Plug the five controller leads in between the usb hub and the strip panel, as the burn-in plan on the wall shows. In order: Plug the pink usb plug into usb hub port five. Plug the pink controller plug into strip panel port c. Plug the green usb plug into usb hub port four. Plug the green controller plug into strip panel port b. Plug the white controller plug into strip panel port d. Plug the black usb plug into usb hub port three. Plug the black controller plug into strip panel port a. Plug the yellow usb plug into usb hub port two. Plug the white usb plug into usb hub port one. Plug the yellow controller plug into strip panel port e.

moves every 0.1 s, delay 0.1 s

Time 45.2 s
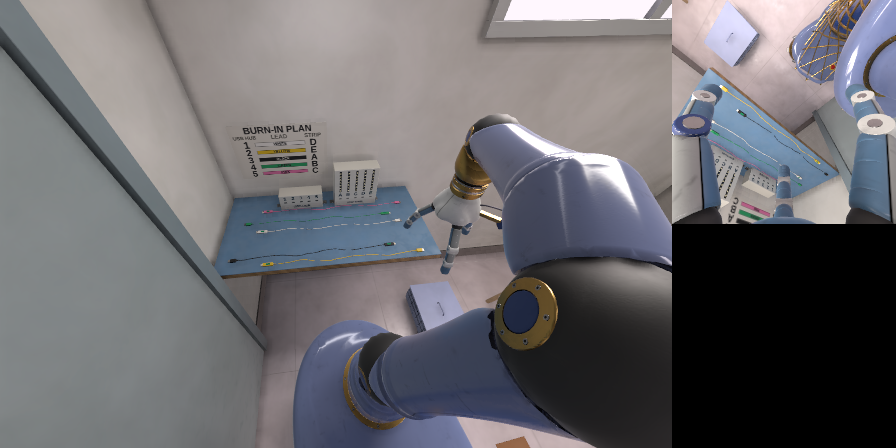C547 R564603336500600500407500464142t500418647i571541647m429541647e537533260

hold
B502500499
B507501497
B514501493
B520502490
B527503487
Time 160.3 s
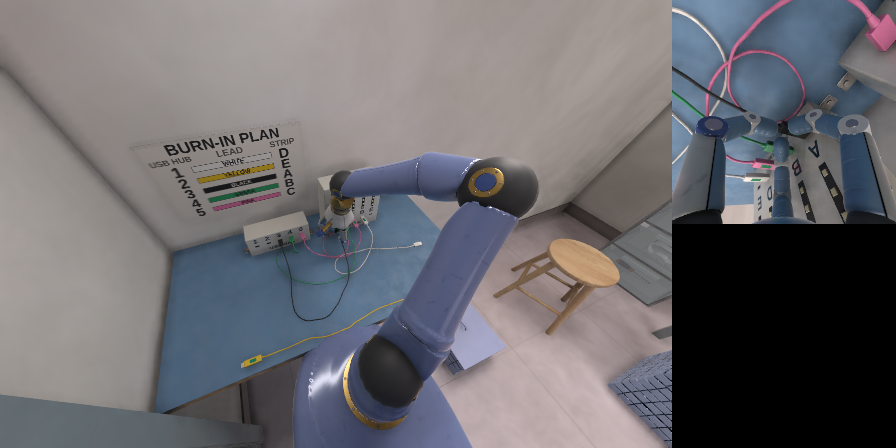C547 R503647381494597524465476590020t500481632i516507632m484506632e558550315

R506487488t500498500m498504500
R513484489500502500500i500502500m500502500
R521484489499505500500
R530484488498510501500
R536485488497515501500
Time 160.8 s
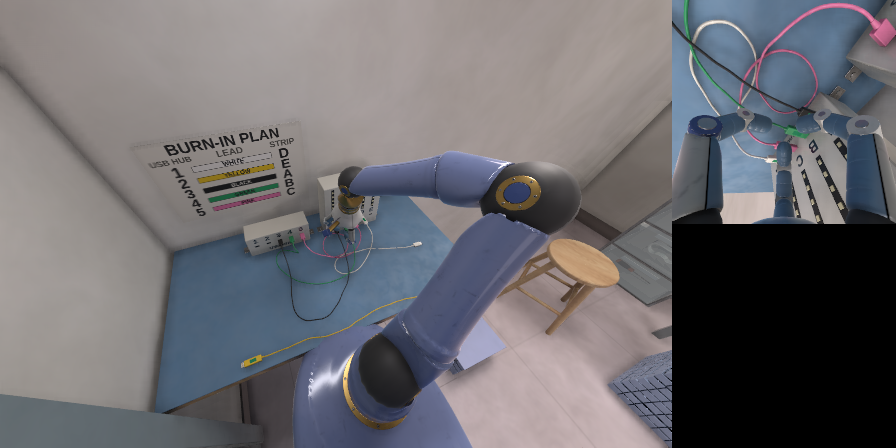C547 R510639375495597524470476592029t500477632i520512633m480512632e561546305

R539488488497518501500
R540491490497519501500e508497474
R542495491497520501500
R543498492496520501500
R543499492497519501500
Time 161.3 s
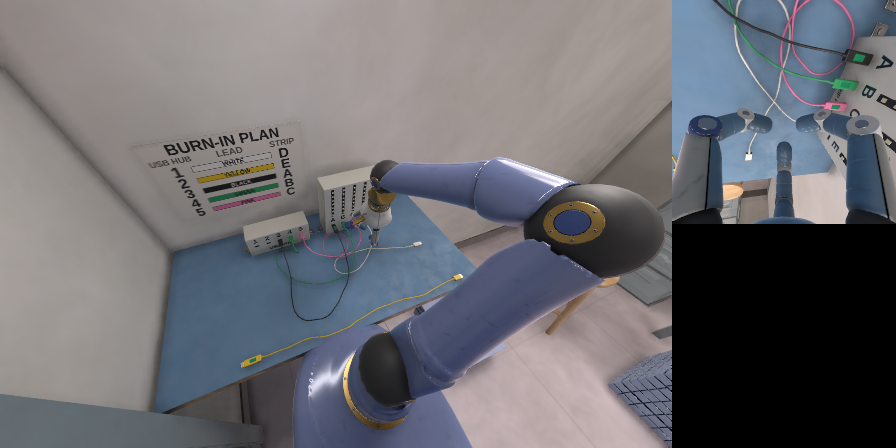C547 R532634369499598520503480598029t500477632i520512633m481512632e565543289

R542500492497519501500
R543500492497519501500
R542500492497519501500e505501489
R542500489497519501500
R540500486497519501500
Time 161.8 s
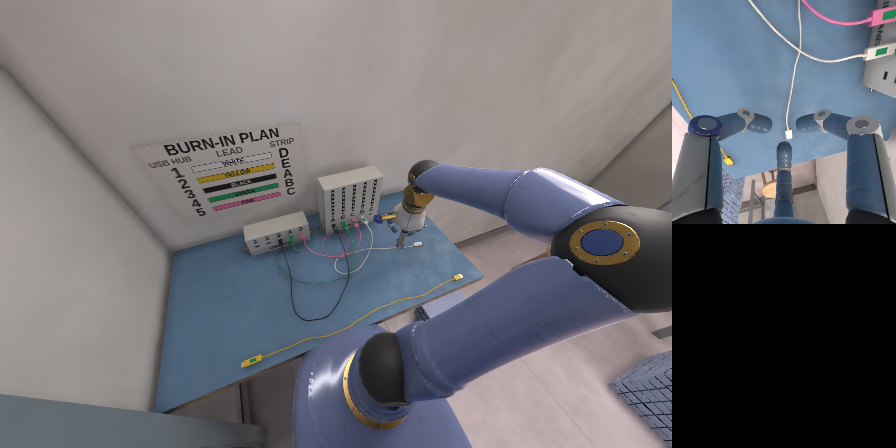C547 R555634364502599514538486592029t500477632i520512633m481512632e568543281

R537500480497519501500
R534500474497519501500
R531501471497519501500
R529502469497519501500
R531505471497519501500
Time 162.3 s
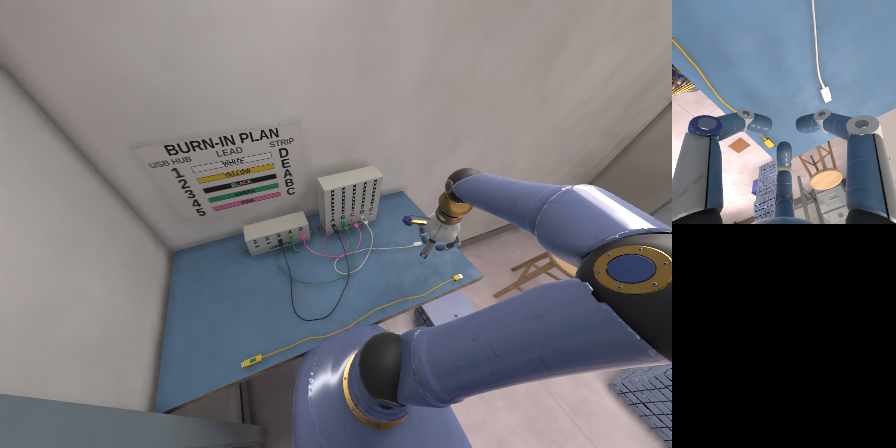C547 R574635351503600509568492573029t500477632i520512633m481512632e567542271

R533507475497519501500e500501490
R534508480496518501500e505503495
R532508484497516500500e507504499
R526507488498513500500
R520506491498510500500
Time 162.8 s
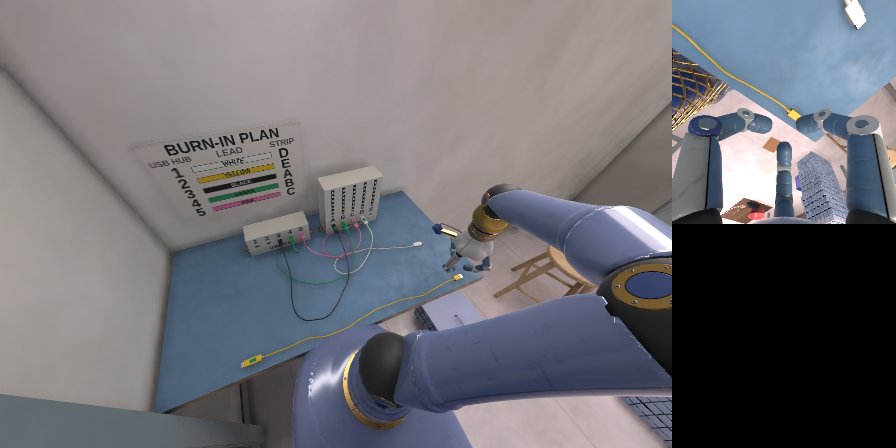C547 R592639338502600502589497546029t500477632i520512633m481512632e568543266

R512503495499506500500
R504501499
hold
hold
R501510503500502500500t500502500i499499500m501499500
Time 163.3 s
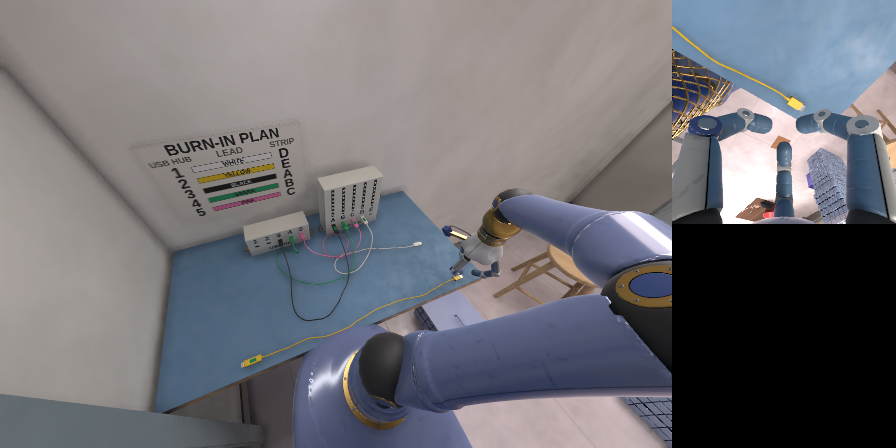C547 R595640337502600501591497541029t500477632i520512633m481512632e569544266

R502520506500504500500t500502499i497498498m503498498
R503527508500504500500t500501500i499499500m501499500
R503529506500504500500t500501499i498499499m502499499
R502527504t500500501i500500501m500500501
R501522502
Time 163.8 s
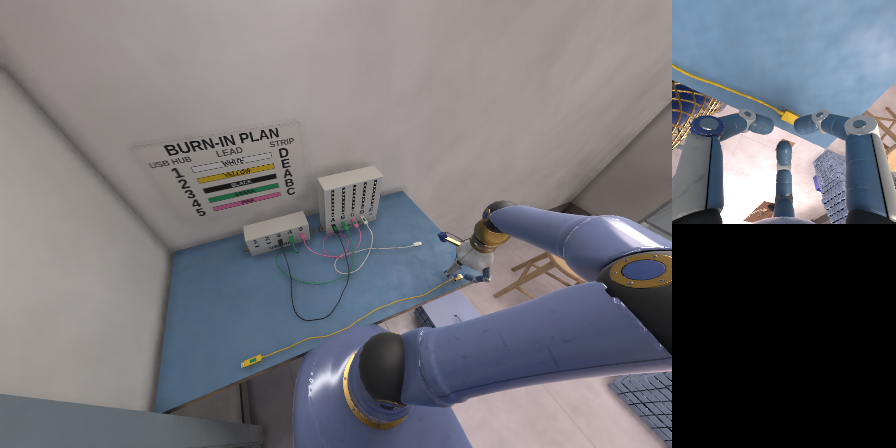C547 R597652340502600501594498535025t500479632i518510632m482510632e575548271

R500515501
R499510500t500502500i498499500m502499500
Rt500505500i496498500m504498500
R499501500t500505500i496497500m504498500
R499500500t500504500i496497500m504497500
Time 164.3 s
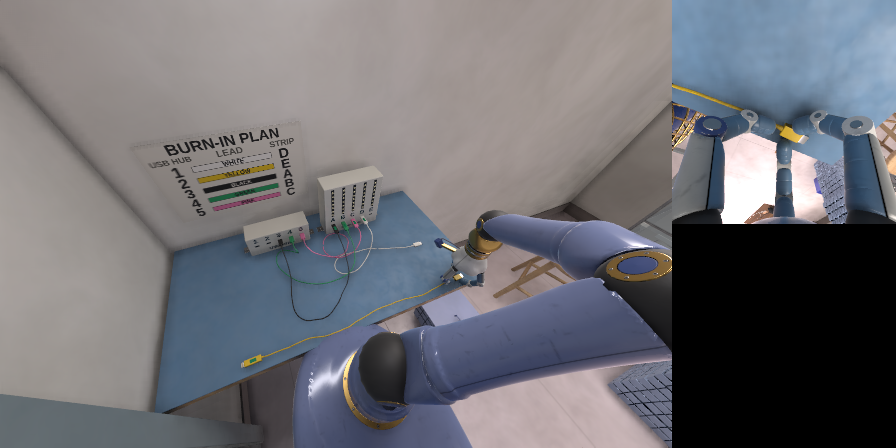C547 R596658340502600501594498535020t500482633i516509633m485509632e579550274

Rt500504500i496497500m504497500
R499500499t500504500i499500500m500500499
R498500499t500501499i497499498m503499498
Rt500503497i494497496m506497496
R499500500t500504497i491495495m509496496
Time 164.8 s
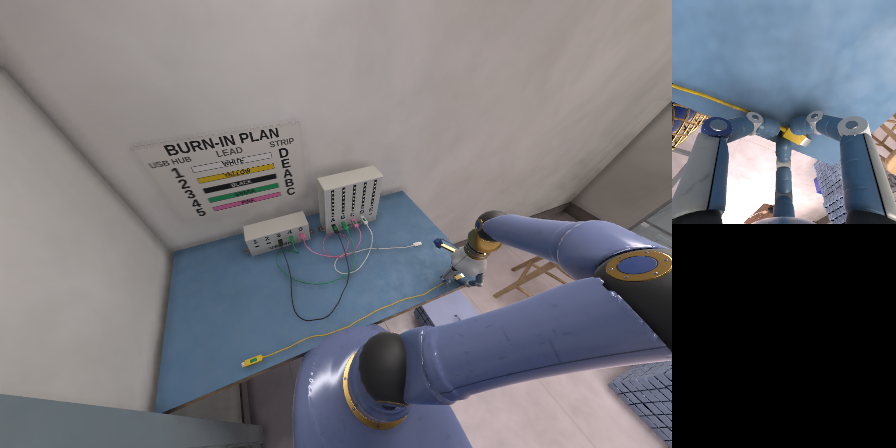C547 R596658340502600501594498535015t500486632i514507633m486508633e579550274

R499500499i491496495
hold
R499498500m508498495
R499497500
R500494500
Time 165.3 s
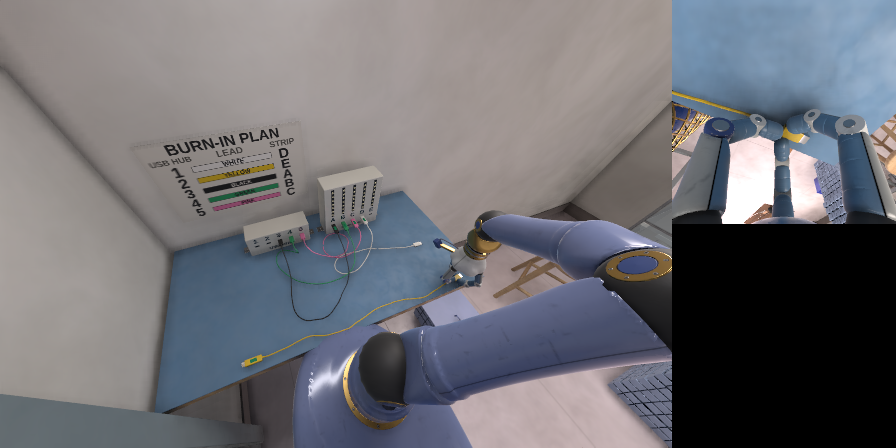C547 R595658340502600501594498535010t500490630i514504633m486505633e578550273

R500491500
R500487500
R500486500
R500491500
hold
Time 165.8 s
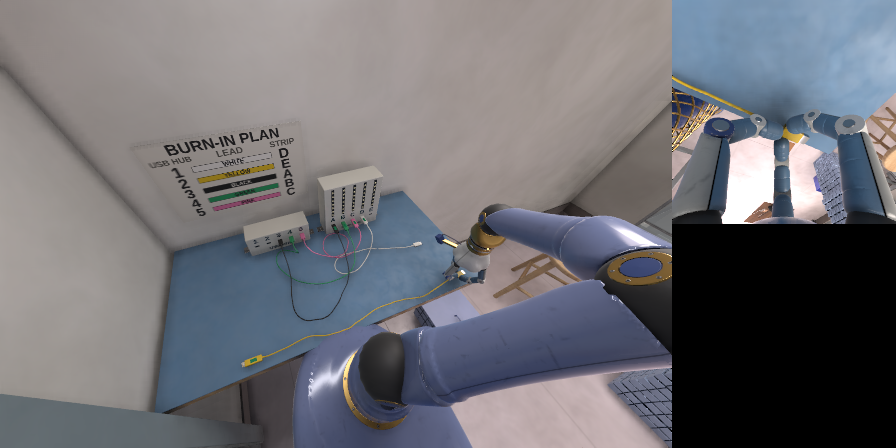C547 R595652339502600501594497535010t500490630i514504633m486505633e576548272

hold
R494492505
R486484510500499500500
R477479515500495499500
R470479519500491499500
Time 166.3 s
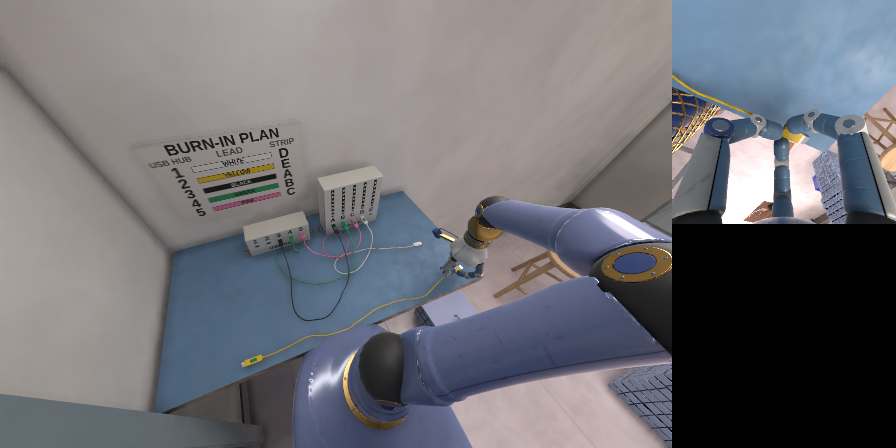C547 R591648342502600501593497536010t500490630i514504633m486505633e573546272

R462482523501486498500
R456486526501482498500
R453491526501481498500
R452494526502481499500
R451496525502481499500
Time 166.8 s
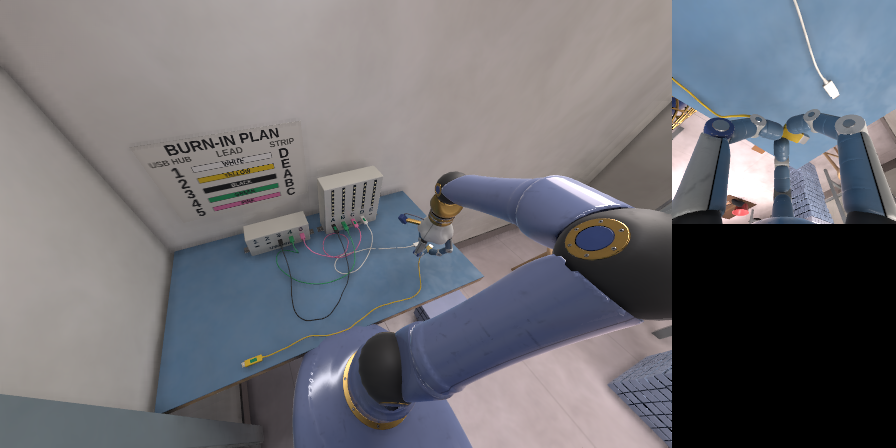C547 R569640356506600504578493562010t500490630i514504633m486505633e566542279

R450497524501481499500
R449497522501481499500
R448497517502481499500
R447498510502481498500e492501518
R446499504502481498500
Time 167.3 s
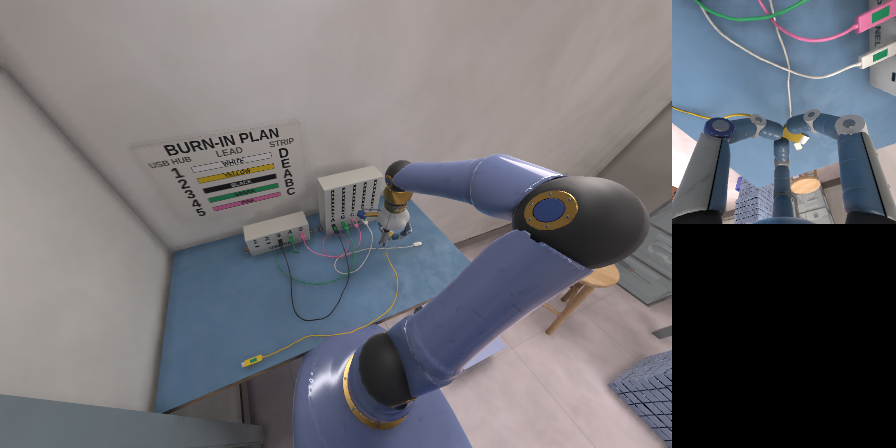C547 R542638367507599509552489585010t500490630i514504633m486505633e563542291

R446499497502481499500
R446499491502481499500
R446500487501481499500
R446501485501481499500
R447501484501481499500e485498512
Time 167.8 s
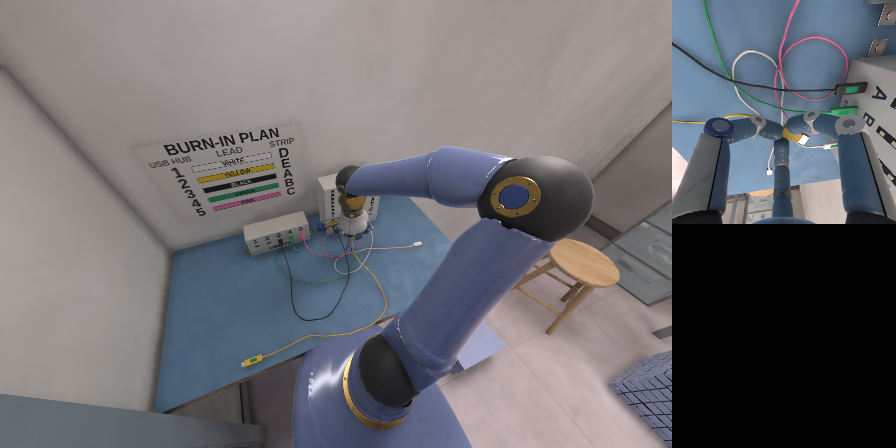C547 R512638364507599514518485597010t500490630i514504633m486505633e554540298

R448500483501481499500e484499514
R448501484501481499500e482500516
R447502484501481498500e479502518
R447502484501481498500e477504521
R447503485501481499500
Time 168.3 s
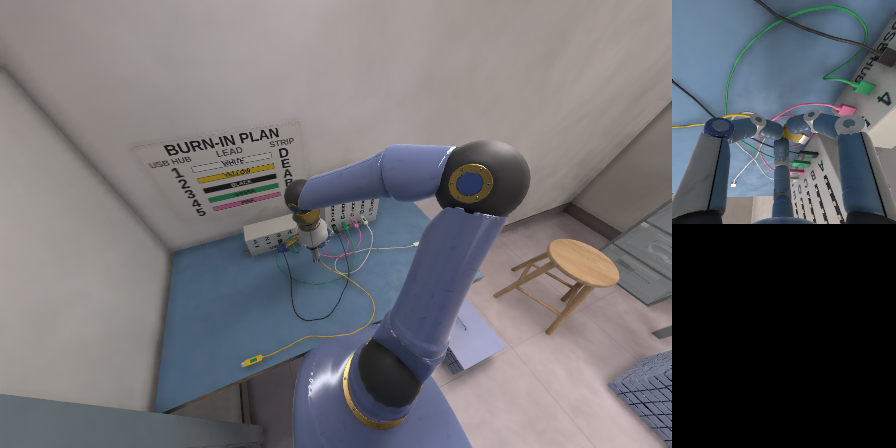C547 R484639356506598518483483597010t500490630i514504633m486505633e543540306

R448505486501485500500
R448506489501489500500
R452508496500494500500
R458511504
R469512513
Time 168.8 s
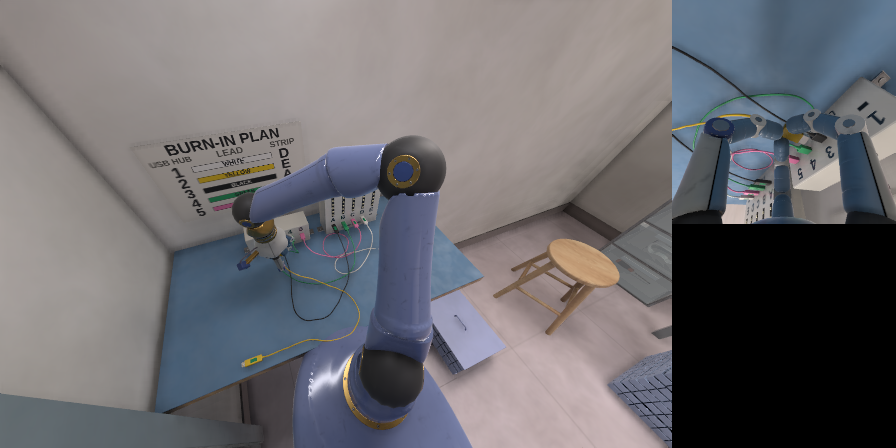C547 R457642351504598520463483591010t500490630i514504633m486505633e527545319

R479512518
R489510517
R494507514
R498503508
hold
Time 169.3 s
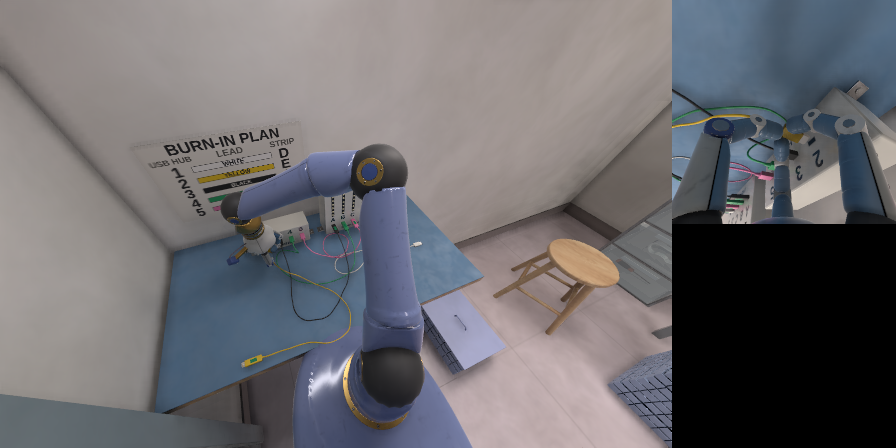C547 R448648359504598520463483591010t500490630i514504633m486505633e518553329

hold
hold
R501503503501500501500
R502505507502500501500
R502505508502500501500
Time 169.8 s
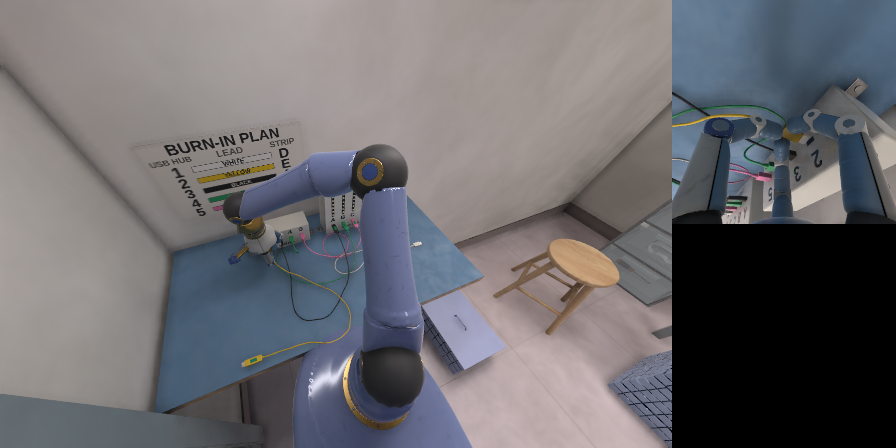C547 R448649360503598521463481591010t500490630i514504633m486505633e518553329

R500503507
R499501505
R499500505501500500500
R499500503503500501500
R499500502505500503500
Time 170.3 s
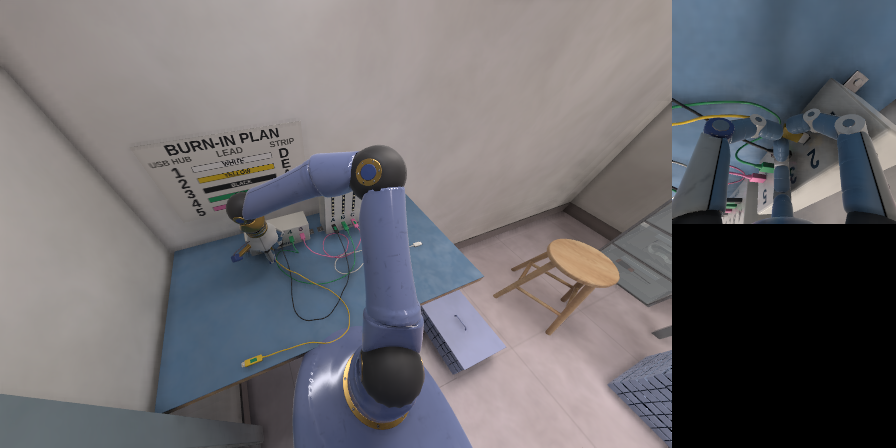C547 R448650363502597524463479591010t500490630i514503633m486504632e518554330

R500498502504500504500t500501500i490500495m509499496
R499496502501500504500
R498496502500501504500
R499496502499501504500m510499495
R498495502499500504500
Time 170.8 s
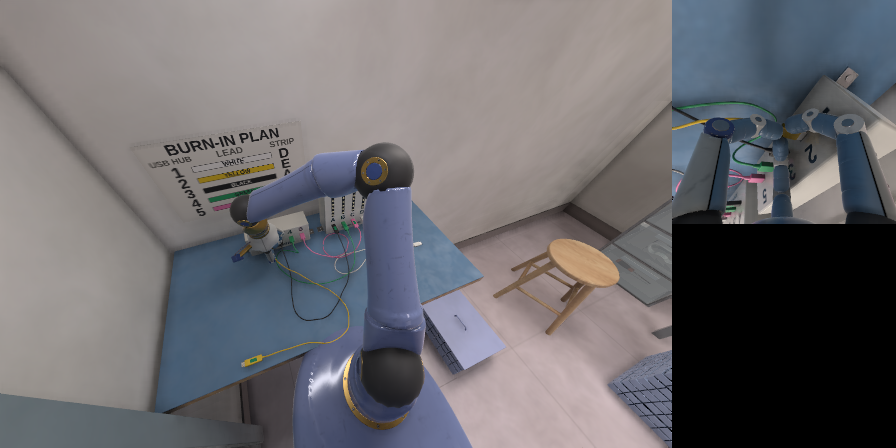C547 R448649364496596528466473590010t500490630i514502633m486504633e520552328

R498495502499500504500
hold
hold
hold
R499499502
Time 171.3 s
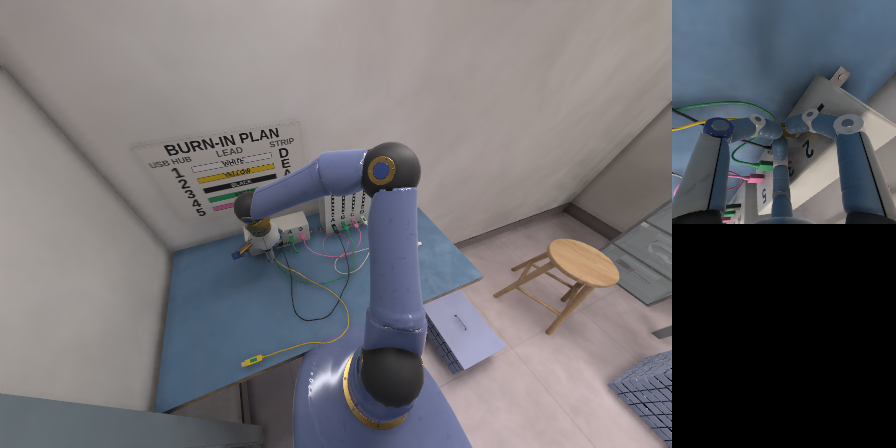C547 R447648364492596526467473590010t500489631i514502633m486503633e522551328

hold
hold
hold
R499499503503500501500t500503499i489499495m511499494
R498499504506500502500t500504498i489499494m512498493
R498499504508500503500
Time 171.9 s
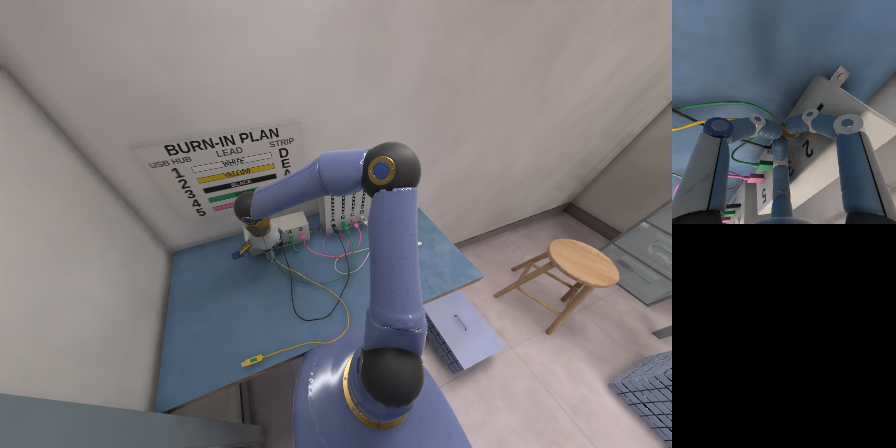C547 R447647364492596528467471590010t500489631i514502633m486503633e522551327

R498498504508500504500
R499498505508500504500t500504498e500494492
R498499505507500503500e501498497
R498499506505500502500e501500500
R498498506504500502500t500505498i488499493m513499493e501500501
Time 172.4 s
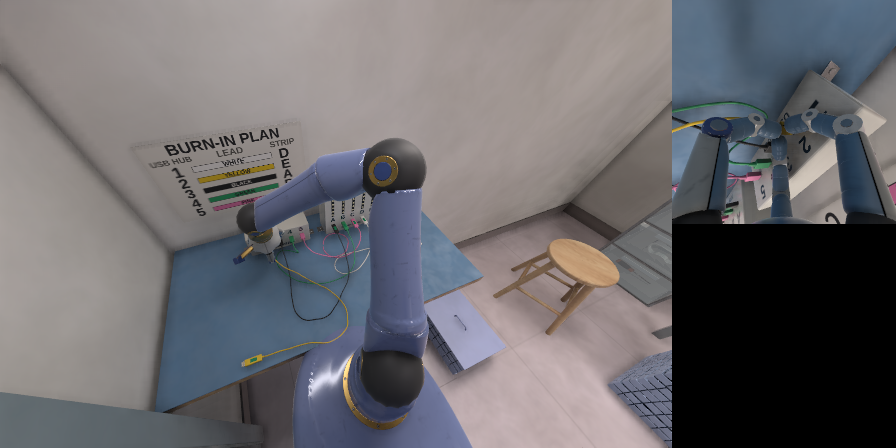C547 R447647365487591540469458585011t500488631i513502633m486502633e522547323

R499498502504500501500t500498503i502503503m497504503e501499499
R500498502503500501500t500497504i504505504m496504504
Ri504506504m495504504
Ri504506503m496504503
Rt500498501i503507503m496505503
